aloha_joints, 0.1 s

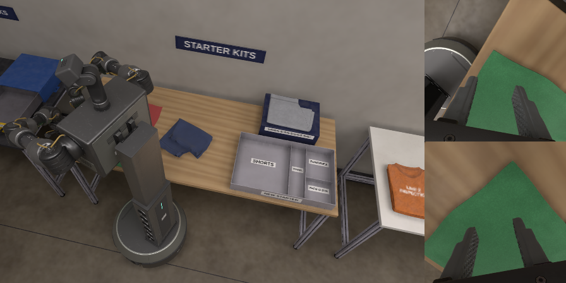R joints 76 17 -114 79 -60 -7 -17, 522 -163 119, -1 1 -100, -17 -99 -1, 44. L joints 72 0 -110 74 -67 -12 23, 478 23 119, 0 0 -100, 62 -78 0, 44. Torso joints 939. Base. Camera -756 520 1681, 27 -52 -81, -85 -52 5
[1.264, -0.001, -1.913, 1.297, -1.161, -0.201, 0.409, 0.40, 1.327, 0.292, -1.989, 1.374, -1.045, -0.130, -0.305, 0.40, 0.939, 0.000, 0.000, 0.000]

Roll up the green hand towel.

[1.197, -0.032, -1.863, 1.172, -1.164, -0.241, 0.649, 0.40, 1.277, 0.265, -1.964, 1.258, -1.038, -0.130, -0.104, 0.40, 0.940, 0.000, 0.000, 0.000]
